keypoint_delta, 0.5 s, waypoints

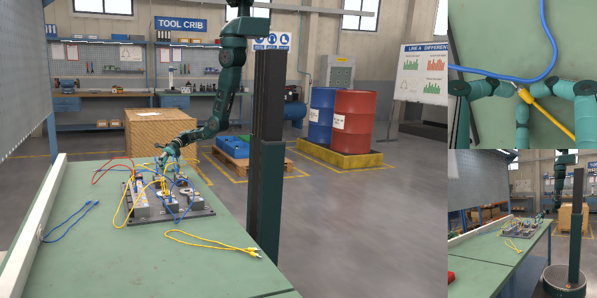R -304 557 1737, -29 84 -46, 44 55 71, 24, tips 0 -20 136, 18 10 136, -18 10 136. Base. Camera 1414, 1 24 97, 100 -2 0

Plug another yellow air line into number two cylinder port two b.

R500501500506507509494493491t500508500i494497500m506497500 B500500500
